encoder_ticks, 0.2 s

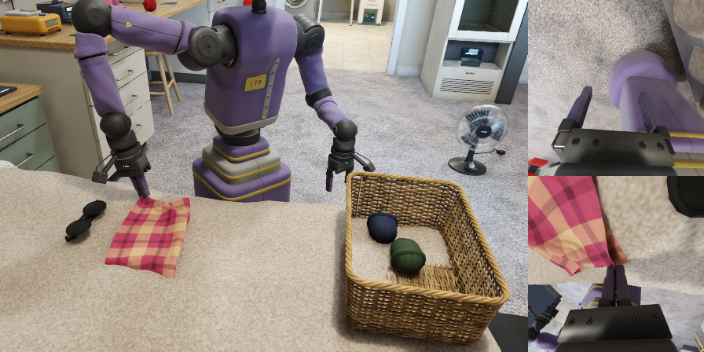R joints 35 118 -97 123 130 -5 9, 136 -365 609, 18 16 -97, -76 -60 -24, 2. L joints -3 29 -14 115 22 -90 23, 251 194 504, 0 0 -100, 0 -100 0, 68. Torso joints 138. Camera 978 -605 1148, -70 50 -51, 57 82 2
2444,3389,946,3447,3531,1986,2154,2,2015,2378,1893,3361,2303,1022,2312,68,138

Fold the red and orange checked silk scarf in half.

2542,3397,879,3428,3535,1942,2106,0,2015,2378,1893,3361,2303,1022,2312,68,138
